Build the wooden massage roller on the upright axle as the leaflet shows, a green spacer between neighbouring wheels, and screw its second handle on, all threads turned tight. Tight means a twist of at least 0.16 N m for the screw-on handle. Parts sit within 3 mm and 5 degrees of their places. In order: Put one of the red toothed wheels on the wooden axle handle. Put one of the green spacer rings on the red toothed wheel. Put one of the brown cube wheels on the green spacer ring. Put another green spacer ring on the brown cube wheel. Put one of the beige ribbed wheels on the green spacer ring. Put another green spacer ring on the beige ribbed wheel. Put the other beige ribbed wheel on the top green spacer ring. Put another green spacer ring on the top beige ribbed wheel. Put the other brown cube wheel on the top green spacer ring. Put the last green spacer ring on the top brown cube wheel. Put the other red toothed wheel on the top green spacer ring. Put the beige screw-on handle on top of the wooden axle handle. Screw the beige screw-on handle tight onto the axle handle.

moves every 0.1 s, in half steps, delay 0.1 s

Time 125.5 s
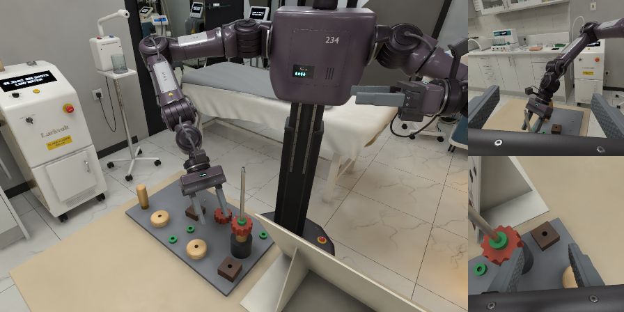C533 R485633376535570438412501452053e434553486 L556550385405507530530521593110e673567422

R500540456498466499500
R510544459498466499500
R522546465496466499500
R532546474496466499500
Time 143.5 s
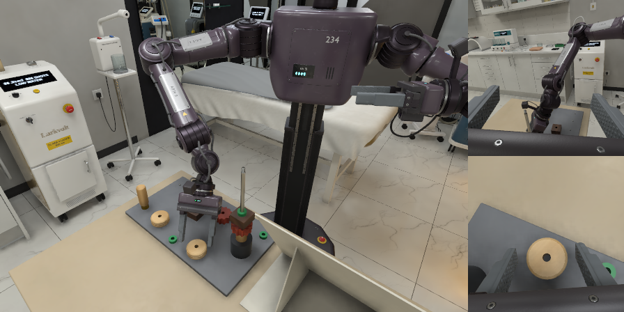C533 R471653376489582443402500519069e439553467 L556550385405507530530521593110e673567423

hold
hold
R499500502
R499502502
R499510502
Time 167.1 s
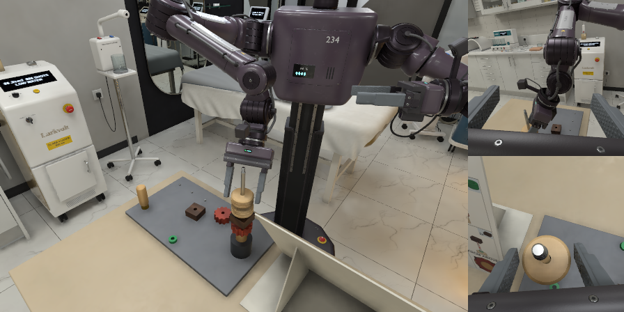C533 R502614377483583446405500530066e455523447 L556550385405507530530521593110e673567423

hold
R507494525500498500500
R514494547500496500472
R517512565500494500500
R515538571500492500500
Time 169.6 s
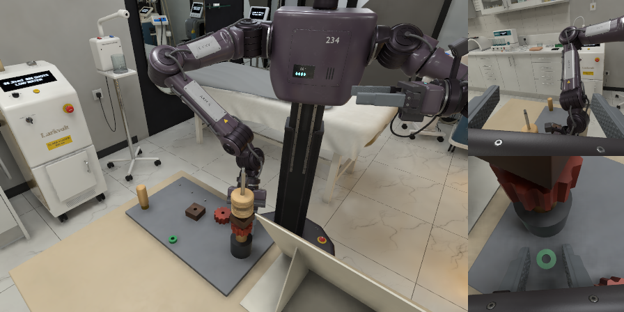C533 R504659392492583445401500514034e449555450 L556550385405507530530521593110e673568423

hold
hold
hold
hold
R499476504
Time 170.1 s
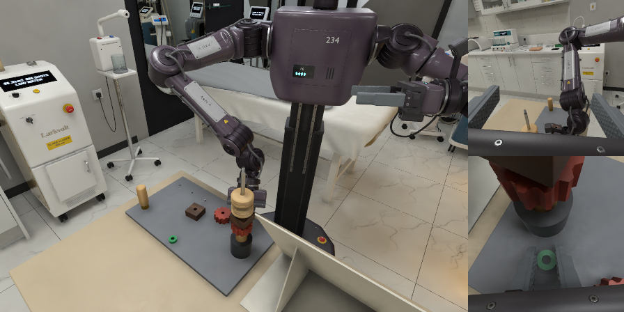C533 R505660392492583446401500514021e449555450 L556550385405507530530521593110e673568423

R500454508
R500434515
R501420519500498500500
R503412526e484462520
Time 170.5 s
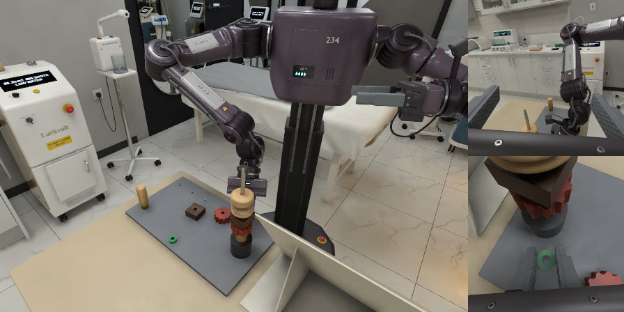C533 R505648394492583445401500514021e447551453 L556550385405507530530521593110e673568423

R502408530500498500500e486458521
R502406530500496500500e486456521
R503406528e492454514
R500404523502498501500
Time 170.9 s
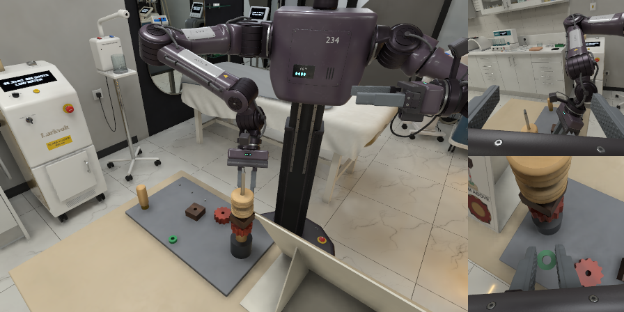C533 R505628400494583445401501511021e442542459 L556551385405507530530521593110e673568423

R499404516
R500404508499498502500
R499402496499496502500
R496406478e504454514
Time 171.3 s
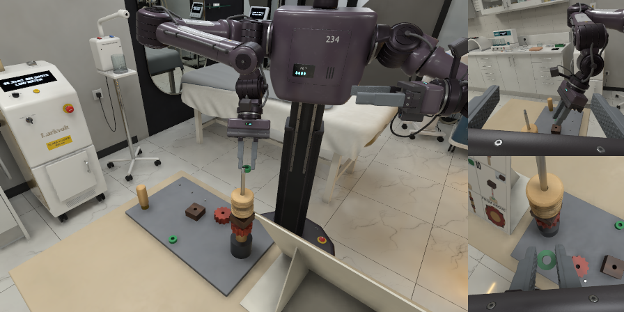C533 R505607402495583445400500509021e441532463 L556550385405507530530521593110e673567423

R494412461502498501500e507446510
R494426442500496500500e515454500
R491444429e515468490
R491468429
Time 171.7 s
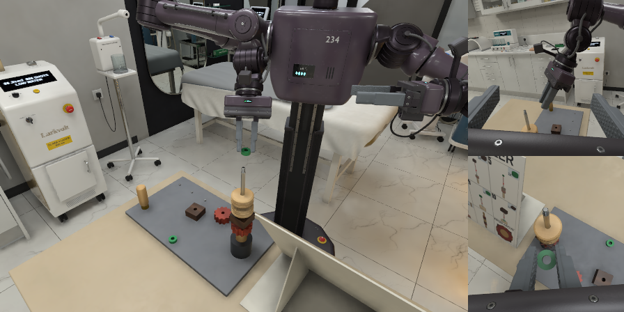C533 R504589391496584445400500507021e443521465 L556550385405507530530521593110e673567423

R491486435500498500500
R495498453
R496504472
R497502489
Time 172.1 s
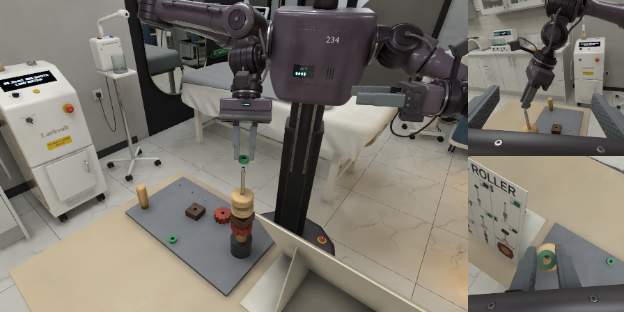C533 R502587378497584446400500506021e446519461 L556551385405507530530521593110e673568423

hold
hold
hold
R499506502
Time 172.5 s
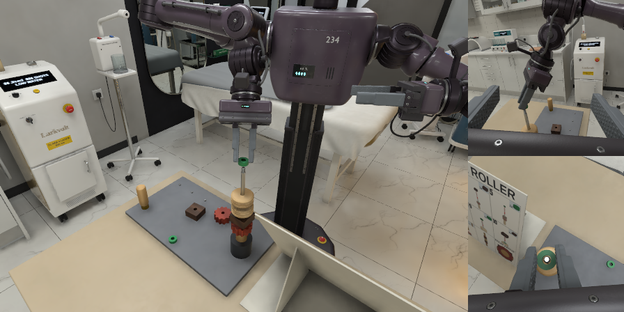C533 R502587377497584445400500506021e446520460 L556550385405507530530521593110e673567423

R499512502
R499518502
R499522502
R499526502
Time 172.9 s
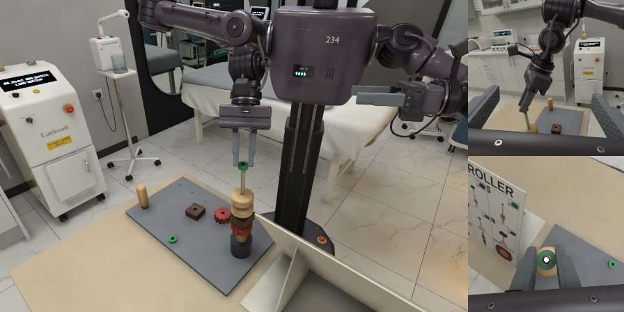C533 R502590377496584445400500506021e446521459 L556550385405507530530521593110e673567423

R499532502
R499542502
R499552504e498520491
R499552504e501518490
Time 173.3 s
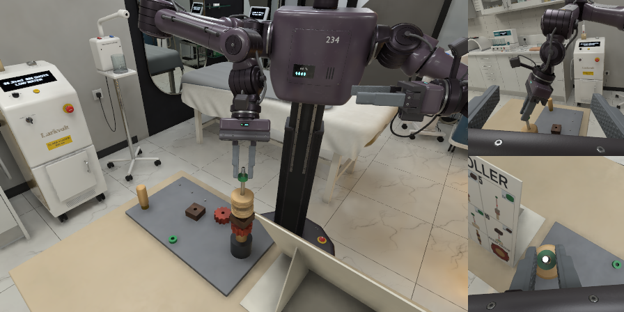C533 R502599377497584445400500506021e446524458 L556550385405507530530521593110e673567423

R501544502
R501532504
R499518504498500499514
R499508504
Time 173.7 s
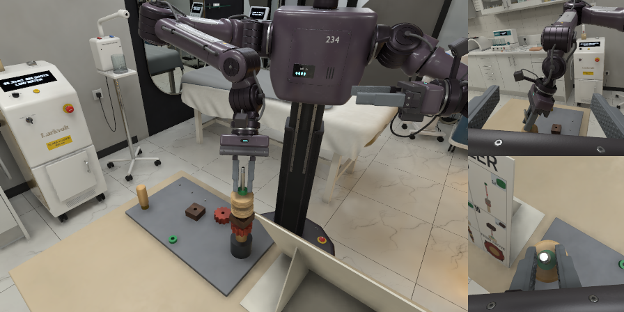C533 R502608377497584445400500506021e446528456 L556551385405507530530521593110e673567423

R499502502
hold
hold
hold
R499494525500500500525
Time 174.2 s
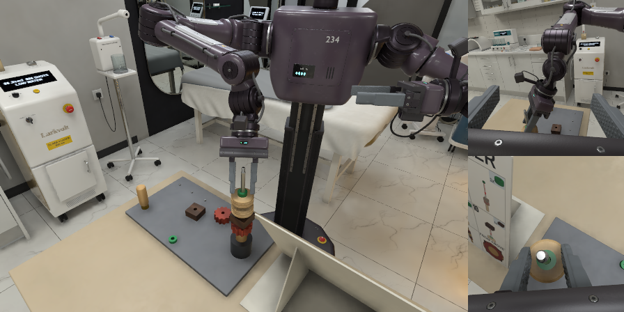C533 R502609377497583445400500506035e446529456 L556550385405507530530521593110e673567423

R497490547
R484498564
R467516574500504500500
R450542567501514498500
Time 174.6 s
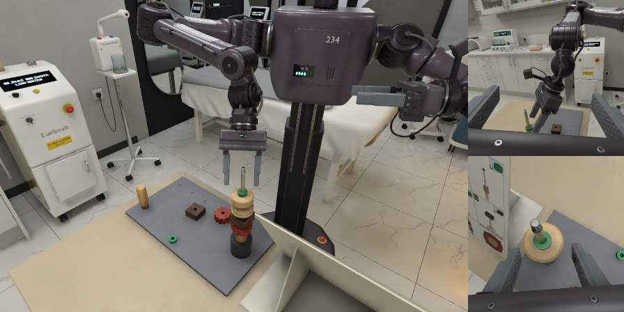C533 R501608386497583445400500506060e442529462 L556550385405507530530521593110e673567423

R439562553501524498500e479528546
R435570546502526501500
R438572543502526501500
R438574543500528500500
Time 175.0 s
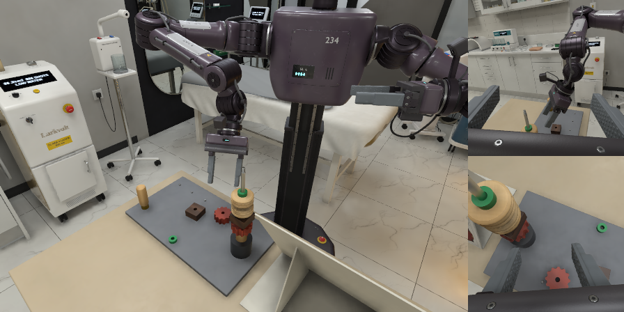C533 R488620398489584446402500521060e437536474 L556550385405507530530521593110e673568422

R440574541500526500500
R440574541500526500500
R443576538500526500500e497536532
R454570531500522500500e497536524
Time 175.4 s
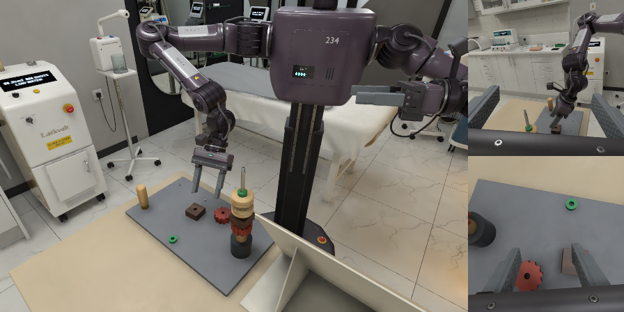C533 R474637407478584450409500541060e434544484 L556550385405507530530521593110e673568422

R464558523499518502500e497528510
R476544512499512502500e501520496
R488530505500506500500e500510492
R495514503e500502492
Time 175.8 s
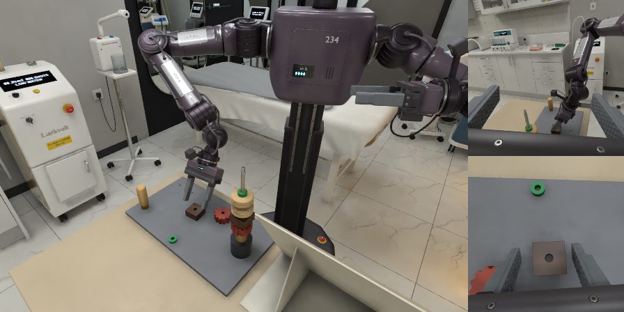C533 R466651412471584454415500553060e434550487 L556550385405507530530521593110e673567423

hold
hold
hold
hold
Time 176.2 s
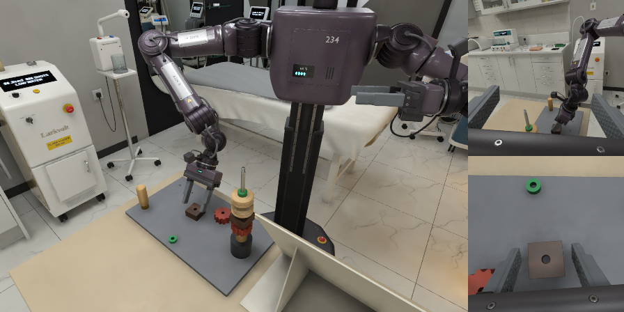C533 R465653412471584454416500554060e434550486 L556550385405507530530521593110e673567423

hold
R502500501
hold
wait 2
R500510500
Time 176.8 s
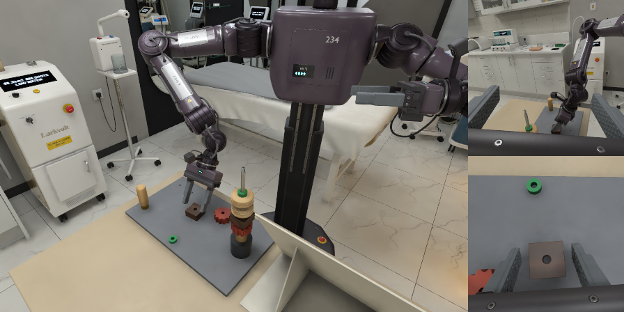C533 R465653412471584454416500554060e434550486 L556550385405507530530521593110e673567423

R500522500498498499500
R501526502
R501522502500500500460
R502514501500500500460
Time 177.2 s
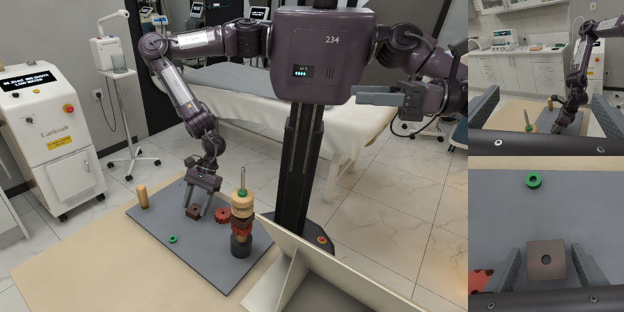C533 R465658412471584454415500553060e434552485 L556550385405507530530521593110e673567423

R501506502500500500460
hold
R499500502500500500460
R499500502500500500490
